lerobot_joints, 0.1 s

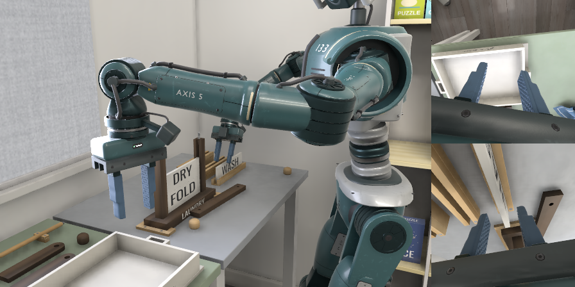R joints 65 77 -95 96 -74 47 -63, 413 -365 83, 15 40 -91, -93 36 0, 40. L joints 76 69 -65 75 82 -101 143, 469 514 279, -1 1 -100, 65 76 0, 45. Torso joints 483. Base. Camera 257 1142 560, 12 -96 -26, -99 -12 -2
{"right_j1.pos": 64.9, "right_j2.pos": 76.7, "right_j3.pos": -95.1, "right_j4.pos": 95.8, "right_j5.pos": -74.1, "right_j6.pos": 46.6, "right_j7.pos": -62.6, "right_grip.pos": 37, "left_j1.pos": 76.4, "left_j2.pos": 69.2, "left_j3.pos": -65.3, "left_j4.pos": 74.8, "left_j5.pos": 81.7, "left_j6.pos": -100.9, "left_j7.pos": 143.4, "left_grip.pos": 41, "t1.pos": 483.4, "forward.pos": 0.0, "left.pos": 0.0, "turn_left.pos": 0.0}

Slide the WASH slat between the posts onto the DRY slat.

{"right_j1.pos": 61.9, "right_j2.pos": 74.7, "right_j3.pos": -95.7, "right_j4.pos": 92.7, "right_j5.pos": -73.1, "right_j6.pos": 43.6, "right_j7.pos": -65.3, "right_grip.pos": 37, "left_j1.pos": 76.4, "left_j2.pos": 69.2, "left_j3.pos": -65.3, "left_j4.pos": 74.8, "left_j5.pos": 81.7, "left_j6.pos": -100.9, "left_j7.pos": 143.4, "left_grip.pos": 41, "t1.pos": 483.4, "forward.pos": 0.0, "left.pos": 0.1, "turn_left.pos": 0.0}
